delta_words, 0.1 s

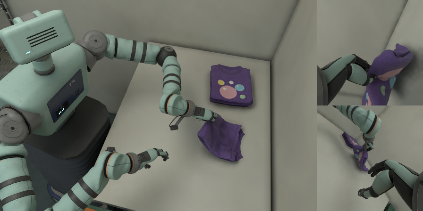R -8 868 430, 31 94 15, 85 -34 41, 49, tips 13 9 105, 18 70 105, 3 70 105. L 203 884 621, 39 86 33, -91 31 27, 2, tips 13 -35 103, 18 -49 105, 3 -49 104. Base. Camera 1018, 0 79 62, 100 0 0

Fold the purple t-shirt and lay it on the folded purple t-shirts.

R right 0 open 1t500501500i500499500m500500500 L right 1 up 3 near 1 tipaway 0 close 2t501490496i499509497m500502499 B500500500
